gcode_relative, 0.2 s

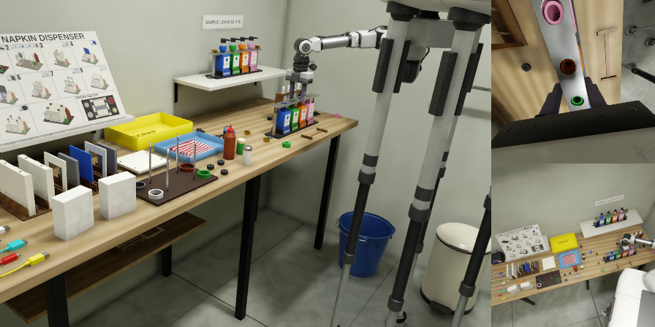R 637 204 143, 0 0 -100, -83 -56 0, 43. Base. Camera -1062 1085 581, 86 -34 -38, -33 -94 8

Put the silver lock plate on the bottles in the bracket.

G91 G1 X0.6 Y0.1 Z-8.7 A0.0 B0.0 C0.0 S33.4
